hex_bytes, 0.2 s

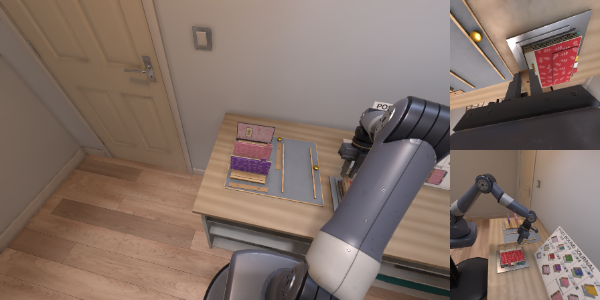R 474 629 399, -7 94 -33, 98 0 -22, 19. Base. Camera 731, 0 77 64, 100 0 0

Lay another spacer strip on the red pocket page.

8528B87F97ED8017F8FF9800800800
